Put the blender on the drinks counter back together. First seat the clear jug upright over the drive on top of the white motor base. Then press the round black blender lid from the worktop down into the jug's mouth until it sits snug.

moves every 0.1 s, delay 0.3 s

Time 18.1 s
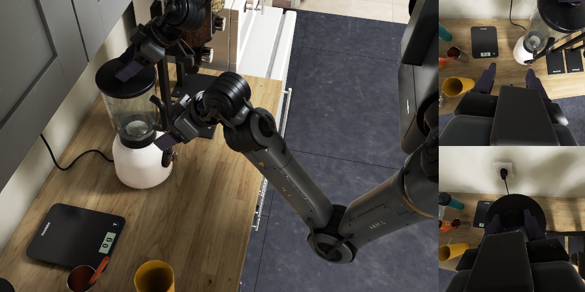C549 R443673460428569498498500600051e546624515 L473680415444577529546500589066e561700365

R503506500
R503505500
hold
hold
R502504500501500498510
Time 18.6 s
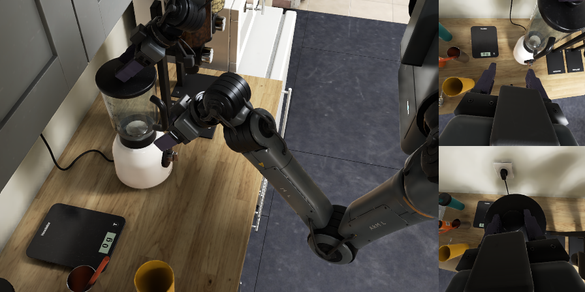C549 R443673460428569498498500600051e546624515 L474680415444578529546500589066e561701365

hold
hold
hold
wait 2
R501501500500500499500
hold
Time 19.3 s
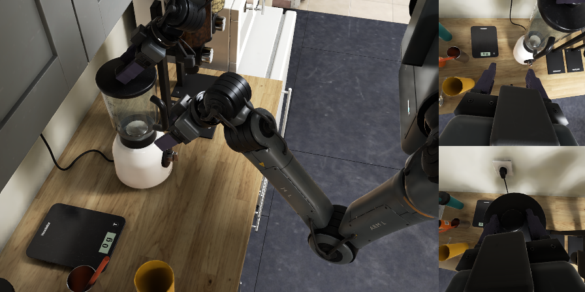C549 R444674460429570499498500600061e546624515 L474680415444578529546500589066e561700365

R500500500
hold
R500498500
R500497500
R504493500
